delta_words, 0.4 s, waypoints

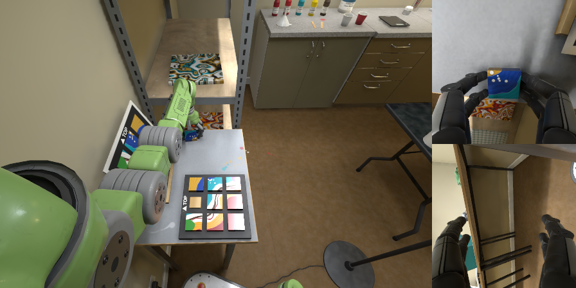R 230 911 -211, -7 36 -93, 3 93 36, 126, tips 18 -74 147, 18 74 147, -18 74 147, -18 -74 147. L -121 713 632, 0 100 0, -99 0 -14, 54, tips 18 35 146, 18 -35 146, -18 -35 147, -18 35 146. Base. Head 20 51. Camera 1579, 0 78 63, 100 0 0

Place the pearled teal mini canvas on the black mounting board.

R right 0 tipaway 0 L right 0 close 19t500482495i500526493m500527493r500474493 B500500500 E499500
